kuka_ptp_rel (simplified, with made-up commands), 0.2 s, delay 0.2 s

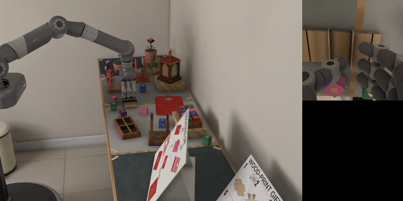R joints -43 67 -36 60 14 74 70, 701 305 72, 0 -4 -100, 16 -99 4, 16, tips 0 -21 175, 30 18 178, 0 18 178, -30 19 178. Torso joints 792. Base. Camera 775 -1816 1087, 3 89 -45, 100 -3 0

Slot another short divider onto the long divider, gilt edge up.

PTP_REL {A1 -0.02, A2 0.56, A3 0.11, A4 0.11, A5 0.45, A6 -0.66, A7 0.66}
GRIP(16.2)
